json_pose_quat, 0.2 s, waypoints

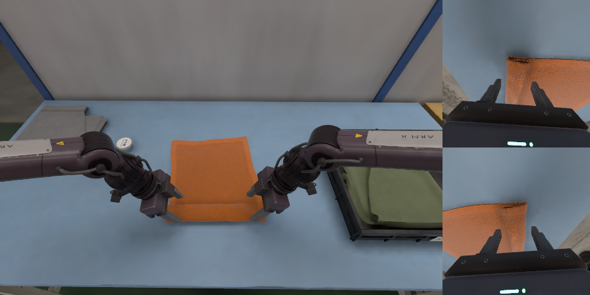R 423 -92 57, -2 43 -90, -100 -6 0, 65. L 418 127 56, 3 -43 -90, 100 5 0, 65. Base. Head 0 49. Camera 134 0 646, 66 0 -75, 0 -100 0
{"right": {"position": [0.423, -0.092, 0.057], "rotation": [0.152, -0.710, 0.669, 0.161], "gripper": 0.065}, "left": {"position": [0.418, 0.127, 0.056], "rotation": [0.161, 0.671, 0.707, -0.151], "gripper": 0.065}, "base": [0.000, 0.000, 0.000], "head": [0.001, 0.851]}

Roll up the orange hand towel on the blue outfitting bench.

{"right": {"rotation": [0.152, -0.708, 0.670, 0.161]}, "left": {"position": [0.416, 0.127, 0.057], "rotation": [0.161, 0.672, 0.707, -0.150]}}
